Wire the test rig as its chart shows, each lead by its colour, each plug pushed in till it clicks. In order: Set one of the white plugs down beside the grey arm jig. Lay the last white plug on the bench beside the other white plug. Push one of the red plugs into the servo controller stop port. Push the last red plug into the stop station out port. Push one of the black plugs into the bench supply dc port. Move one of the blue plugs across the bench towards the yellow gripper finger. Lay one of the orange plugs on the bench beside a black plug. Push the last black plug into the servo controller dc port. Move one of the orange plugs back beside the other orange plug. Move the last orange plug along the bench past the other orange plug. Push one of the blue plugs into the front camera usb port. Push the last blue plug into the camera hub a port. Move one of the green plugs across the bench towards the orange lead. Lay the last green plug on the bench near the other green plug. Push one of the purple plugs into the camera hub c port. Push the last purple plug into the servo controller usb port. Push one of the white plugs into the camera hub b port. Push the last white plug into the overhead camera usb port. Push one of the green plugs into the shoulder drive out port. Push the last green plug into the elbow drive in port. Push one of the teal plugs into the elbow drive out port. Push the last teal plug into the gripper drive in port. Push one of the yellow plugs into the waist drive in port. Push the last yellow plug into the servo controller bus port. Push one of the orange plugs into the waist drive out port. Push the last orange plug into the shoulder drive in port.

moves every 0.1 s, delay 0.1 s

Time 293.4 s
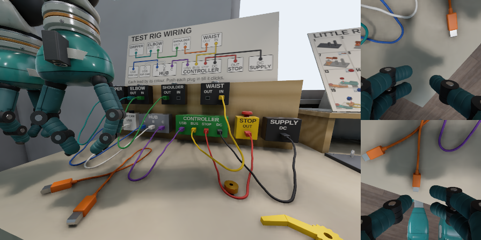C509 R459516295504599490598498517021t500481646i512518647m488519646e529441298 L419517311490599501525503403020t500519645i512482646m488481646e366454265 E500509

hold
hold
hold
R499510498
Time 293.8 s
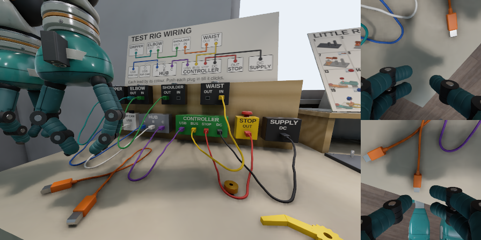C509 R459516295503600491599498517021t500481646i512518647m488519646e529441298 L419517311490599500525503403020t500519645i512482646m488481646e366454265 E500509

R498521497499500500500e494508501
R497531496e491509500
R497535496499499499500e490512500
R499534497e491514501
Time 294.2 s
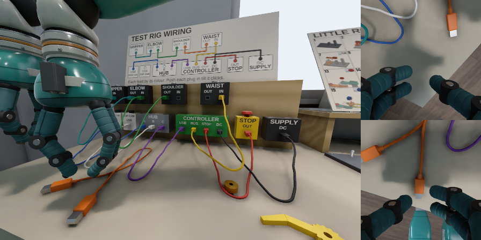C509 R458526294503599490599498517021t500481646i512518647m488519646e527444298 L419517311490599501525503403020t500519645i512482646m488481646e366454265 E500509

R499529499e494512501
R500520500e496509501
R500512500e498505501 L500501500
R500505500
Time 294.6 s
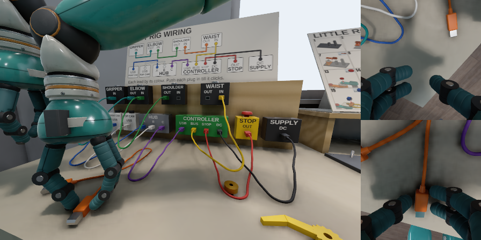C509 R457537293504599489598498517021t500481646i512518647m488519646e523449299 L419517311490599500525503403020t500519645i512482646m488481646e366454265 E500509

Rt500499500
hold
Rt500498500
hold
R501502501500501500500
R501502502500502500500e500499500
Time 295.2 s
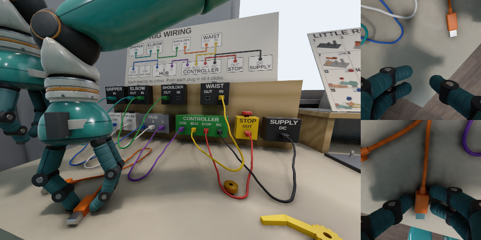C509 R457537293504599490598498517021t500481645i512518646m488519646e523450299 L419517311490599501525503403020t500519645i512482646m488481646e366454265 E500509

Rt500498501e499498498
hold
Ri500501501
hold
Rt500503501i500497501m500496500
Rt500504500i500496500
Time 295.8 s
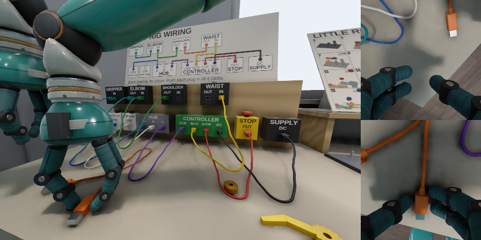C509 R457537294503599490599498516021t500480645i512518646m488519646e523449298 L419517311490599501525503403020t500519645i512482646m488481646e366454265 E500509

Rt500505500i500495500m500495500
R501502500t500506500i500494500m500495500
R501502500t500505500m500495500
Rt500501500i500499500m500499500
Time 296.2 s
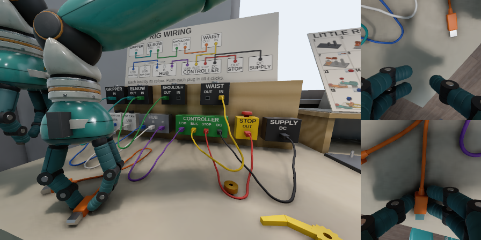C509 R457537294504599490599498515013t500484646i512515647m488514647e523449298 L419517311490599501525503403020t500519645i512482646m488481646e366454265 E500509

Rt500511495i500492497m500492497
Rt500521489i500484493m500484493
R500501500t500527485i500479490m500479490
R501492499t500527485i500478490m500478489 L502500500
